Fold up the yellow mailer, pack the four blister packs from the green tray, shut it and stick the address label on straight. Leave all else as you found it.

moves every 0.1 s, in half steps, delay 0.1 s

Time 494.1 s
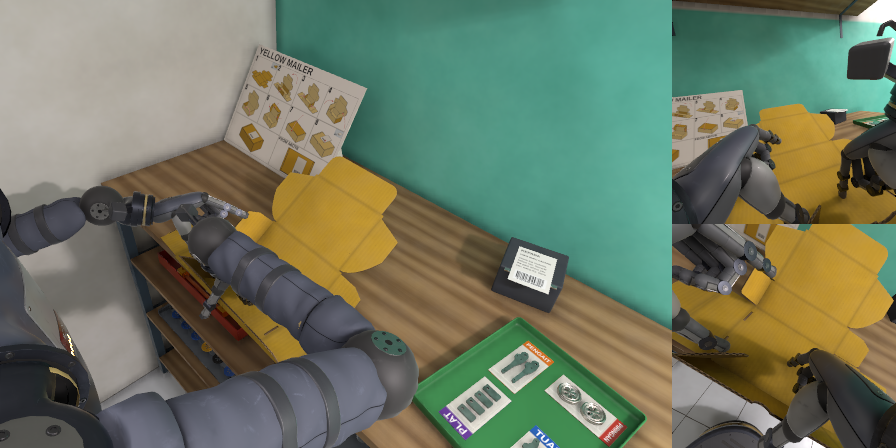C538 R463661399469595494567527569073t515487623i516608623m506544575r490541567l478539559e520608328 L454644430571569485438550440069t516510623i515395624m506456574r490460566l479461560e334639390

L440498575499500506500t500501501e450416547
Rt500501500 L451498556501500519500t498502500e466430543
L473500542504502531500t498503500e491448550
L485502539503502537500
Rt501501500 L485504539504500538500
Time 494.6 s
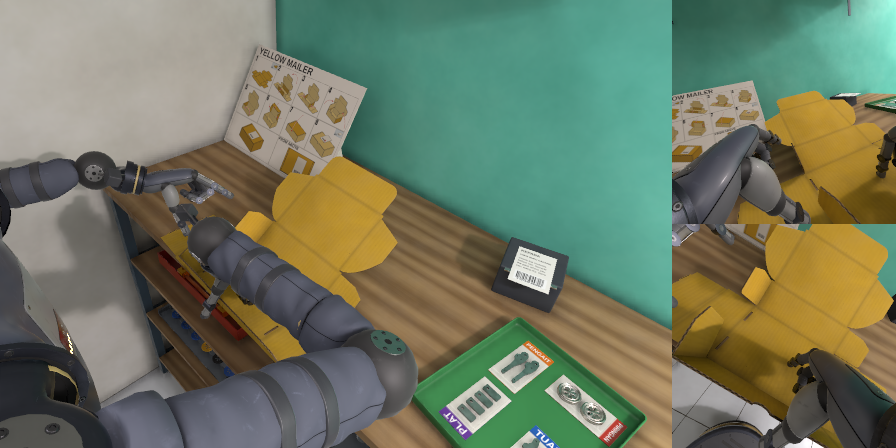C538 R463661399469595494568527569073t515488622i515607623m506544575r490541567l478539559e520608328 L442644448555582484428537442071t515512623i515395624m506456574r490460566l479461560e326618408

Rt501502500 L485502539504500538500
Rt501503501 L486504536503502539500
Rt501503501 L498508528503502539500
L509512520503502537500
L512510514503502529500
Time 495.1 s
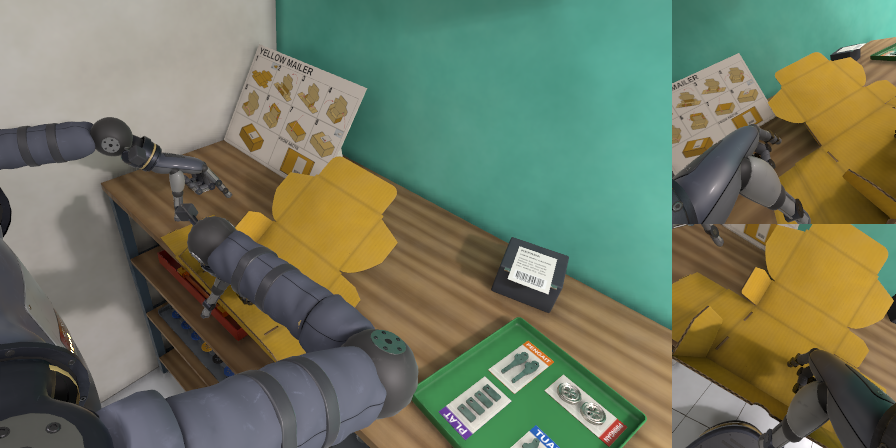C538 R463661399469595494568527569070t516490623i515607623m506544575r490541567l478539559e520608328 L439646456523596487418512444071t515512623i515395624m506456574r490460566l479461560e331601426

Rt500502500 L511510509503502522500e531424549
L506510508502500521500e531458535
L505508511503500522500
L511512512502502528500
Rt499500500 L517520510503502532500
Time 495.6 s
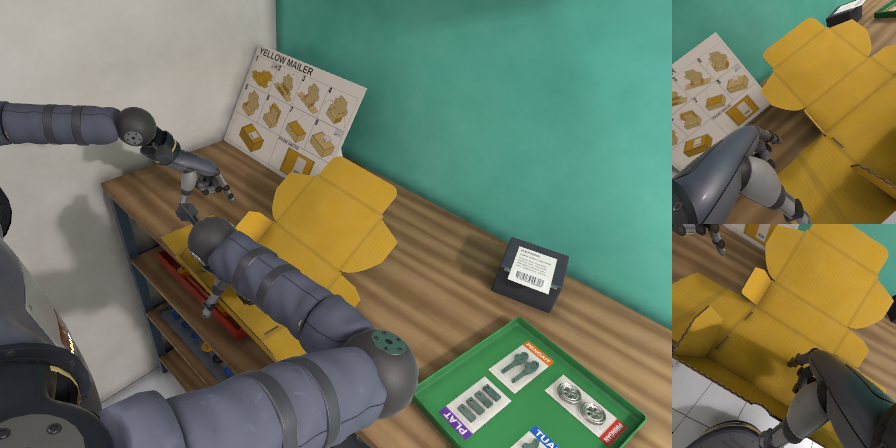C538 R463661399469595494568527569069t516492623i515608623m506544575r490541567l478539559e520608328 L440648458503599489417497444071t515512623i515395624m506456574r490460566l479461560e338594433

L517532508504502527500
L512540504502502518500
L507528503
hold
hold
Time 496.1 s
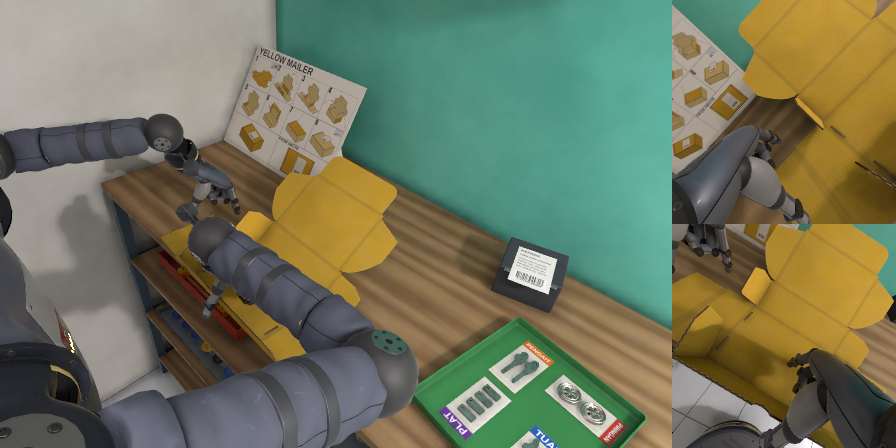C538 R463661399469595494568527569069t515491623i515607623m506544575r490541567l478539559e520608328 L442655460486599491418483445071t515512623i515395624m506456574r490460566l479461560e350610435

hold
hold
hold
hold
hold
hold
Rt500501500
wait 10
Rt501500501
hold
hold
hold
Rt500502500
hold
hold
Rt499501500
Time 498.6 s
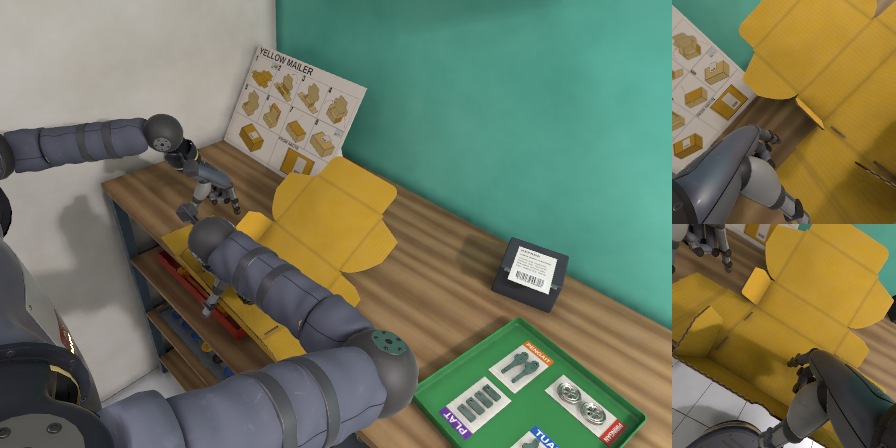C538 R463661399469595494568527569069t516491623i515607623m506544575r490541567l478539559e520608328 L442655460486599491418483445071t515512623i515395624m506456574r490460566l479461560e350610435

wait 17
Rt501501501
hold
hold
Rt500501500
hold
hold
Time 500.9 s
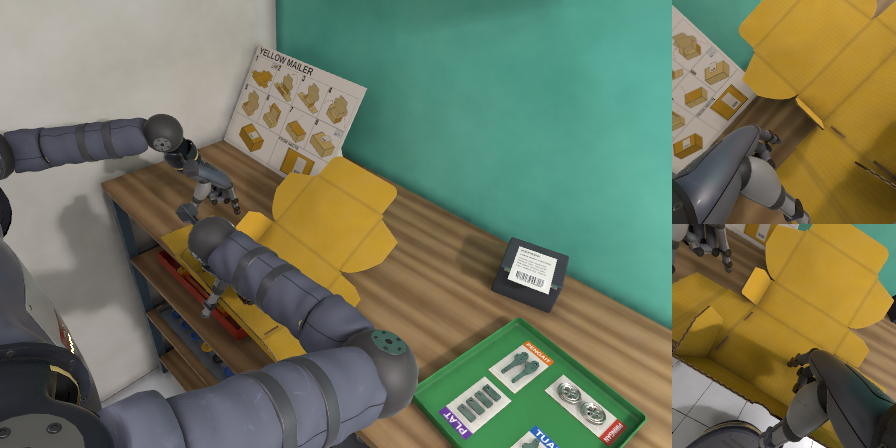C538 R463661399468595494567527569070t516491623i515607623m506544575r490541567l478539559e520608328 L442655460486599491418483445071t515512623i515395624m506456574r490460566l479461560e350610435

hold
hold
hold
Rt499501500
hold
hold
hold
hold
hold
hold
Rt500501500
hold
hold
hold
hold
hold
Rt501500500
hold
hold
hold
hold
hold
hold
Rt499500500
hold
hold
hold
hold
hold
hold
hold
hold
hold
hold
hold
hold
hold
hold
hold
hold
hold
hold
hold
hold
Rt500501500
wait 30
R494506495490502507500
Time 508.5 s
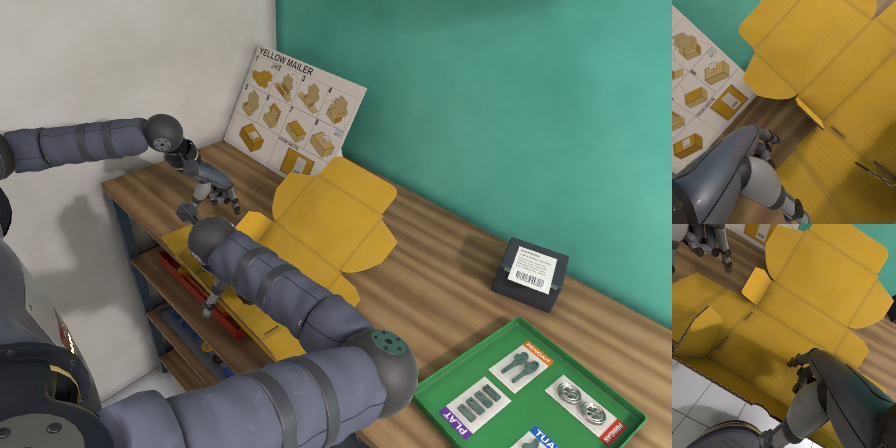C538 R463661399469595494568527569069t516492623i515607623m506544575r490541567l478539559e520608328 L442655460486599491418483445071t515512623i515395624m506456574r490460566l479461560e350610435

R492488498490506507500
R490464500
R496442498t500497501i501503500
R517442489498498501500t500496501i501511498 L499500498
R542454481498496497500i501512497
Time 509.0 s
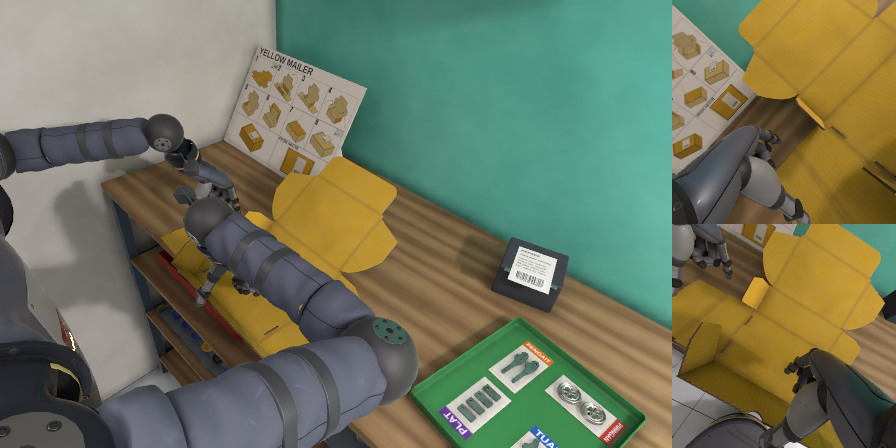C538 R463651398466594491568531566067t515489623i515598626m506544575r490541567l478539559e521604329 L442656460486599490418483445071t515512623i515395624m506456574r490460566l479461560e350610435

R568472473498494494500t500499500e541468457
R587484467499492491500e547470441
R594488465500490490500e546472432
R594488465500490490500
R594496467499490488500
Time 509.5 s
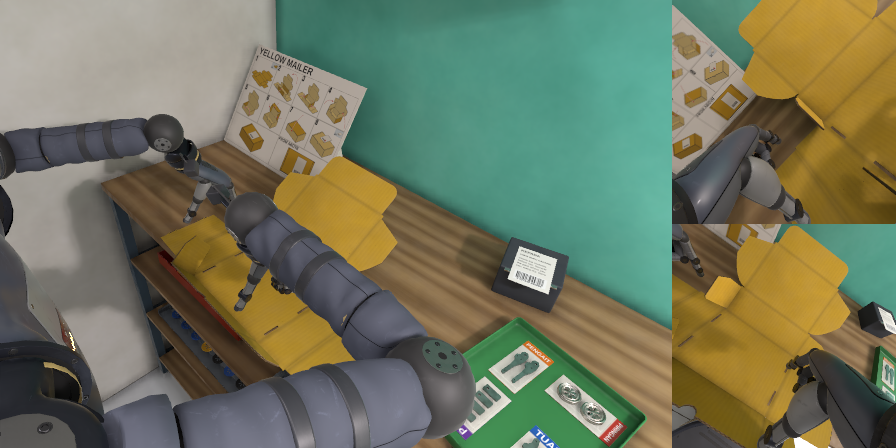C538 R483646391474596489566526571071t516488623i515604624m506544575r490541567l478539559e530598318 L442656460486599490418483445071t515512623i515395624m506456574r490460566l479461560e350610435

R596506473501488487500
R597518479500486486500
R592526486500486486500
R571538490499490488500
R545546491499494491500
